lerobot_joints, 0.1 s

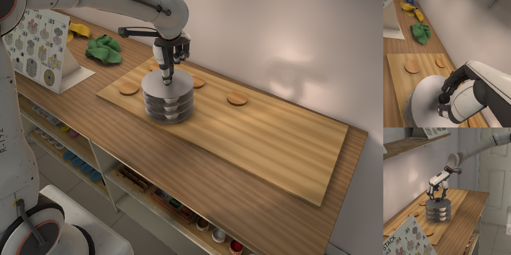R joints -5 11 107 23 39 -64, 642 136 1014, 0 -1 -100, 81 58 0, 36, tips 21 37 177, 33 95 178, 9 95 178, -14 57 94, -30 56 84. Torso joints 505. Base. Camera 55 -348 1514, 60 39 -70, 55 -83 1
{"j1.pos": -5.2, "j2.pos": 11.0, "j3.pos": 107.1, "j4.pos": 22.8, "j5.pos": 38.5, "j6.pos": -63.8, "grip.pos": 26, "thumb_x.pos": 21.2, "thumb_y.pos": 37.5, "thumb_z.pos": 176.8, "index_x.pos": 33.3, "index_y.pos": 95.0, "index_z.pos": 178.4, "middle_x.pos": 8.8, "middle_y.pos": 94.6, "middle_z.pos": 177.6, "ring_x.pos": -14.0, "ring_y.pos": 56.9, "ring_z.pos": 93.8, "little_x.pos": -30.0, "little_y.pos": 55.5, "little_z.pos": 84.5, "t1.pos": 505.1, "forward.pos": 0.0, "left.pos": 0.0, "turn_left.pos": 0.0}

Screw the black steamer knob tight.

{"j1.pos": -2.4, "j2.pos": 14.4, "j3.pos": 102.5, "j4.pos": 26.7, "j5.pos": 49.4, "j6.pos": -83.8, "grip.pos": 26, "thumb_x.pos": 21.9, "thumb_y.pos": 37.8, "thumb_z.pos": 176.8, "index_x.pos": 33.3, "index_y.pos": 94.9, "index_z.pos": 178.4, "middle_x.pos": 8.8, "middle_y.pos": 94.6, "middle_z.pos": 177.5, "ring_x.pos": -14.0, "ring_y.pos": 56.8, "ring_z.pos": 93.8, "little_x.pos": -30.5, "little_y.pos": 55.4, "little_z.pos": 84.7, "t1.pos": 505.0, "forward.pos": 0.0, "left.pos": 0.1, "turn_left.pos": 0.0}
